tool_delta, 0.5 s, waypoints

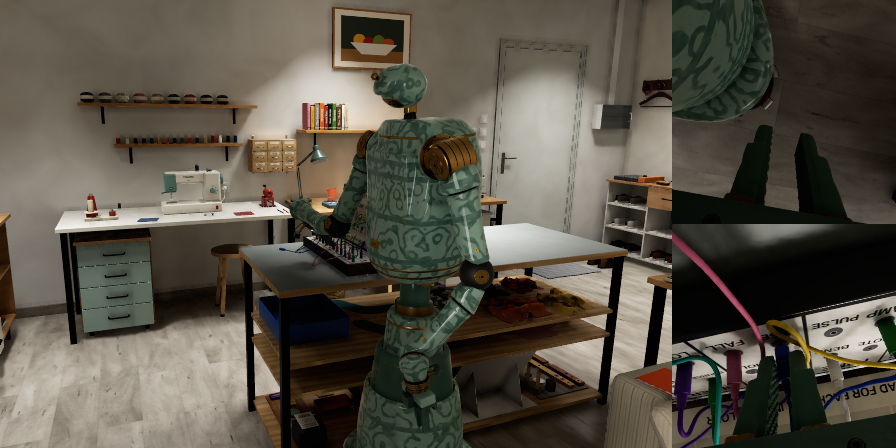R -14 531 2189, 61 75 25, -38 0 93, 10. L 253 850 1349, 18 98 7, 36 0 -93, 20. Base. Camera 1404, 0 20 98, 100 -1 0

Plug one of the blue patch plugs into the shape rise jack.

R511500513500501500490 L500500500500500500500 B500500500
